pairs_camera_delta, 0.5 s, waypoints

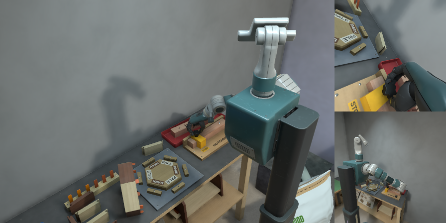R 156 116 1687, 3 81 59, -96 -13 23, 22, tips -2 28 121, 24 63 124, 7 68 125, -10 43 56, -22 42 51. Base. Camera 1186, -5 -81 -59

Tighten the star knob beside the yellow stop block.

position x=+1 y=-4 z=+2 rotation rx=-0.6 ry=-20.3 rz=-16.0 grip=+5 thumb thumb_x=+0 thumb_y=-2 thumb_z=+0 index index_x=+0 index_y=+3 index_z=+0 middle middle_x=+0 middle_y=+3 middle_z=+0 ring ring_x=+0 ring_y=+0 ring_z=+0 little little_x=+0 little_y=+0 little_z=+0 | base forward=+0 left=+0 turn_left=-0.1
